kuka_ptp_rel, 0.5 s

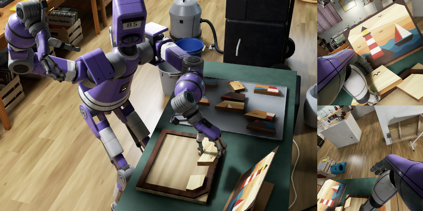R joints 70 123 17 88 118 -96 96, 326 -423 503, 62 53 -57, 40 -85 -35, 96, tips 15 -12 123, 21 106 124, 4 106 125, -13 107 122. L joints 124 -8 -84 53 45 -82 83, 682 -108 107, 16 -7 -99, -93 -33 -13, 49, tips 15 -14 124, 24 -78 125, 6 -78 125, -11 -42 56. Torso joints 350. Base. Camera 1373 -984 1151, -60 54 -59, 69 72 -4

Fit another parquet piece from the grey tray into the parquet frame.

L: PTP_REL {A1 -1.05, A2 -11.29, A3 0.11, A4 -15.13, A5 2.48, A6 -7.03, A7 0.41}
L: GRIP(34.0)
